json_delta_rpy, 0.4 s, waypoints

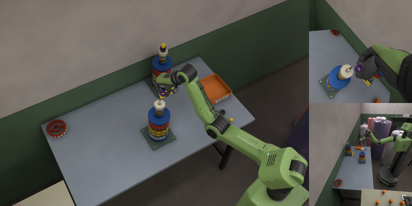R 699 -58 370, 0 0 -100, 98 19 0, 23, tips 14 27 125, 24 64 126, 6 65 126, -10 43 55. Base. Camera 41 610 1590, 43 -40 -81, -66 -75 2

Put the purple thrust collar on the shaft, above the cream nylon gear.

{"arm": {"position": {"x": -1.3, "y": 8.4, "z": 1.3}, "rotation": {"roll": 0.4, "pitch": 0.1, "yaw": 0.5}, "grip": 0.09, "thumb": {"thumb_x": 0.2, "thumb_y": 10.0, "thumb_z": -2.0}, "index": {"index_x": -0.7, "index_y": -4.2, "index_z": -1.4}, "middle": {"middle_x": 0.3, "middle_y": -4.5, "middle_z": -1.5}, "ring": {"ring_x": 0.0, "ring_y": -0.4, "ring_z": 0.4}}}
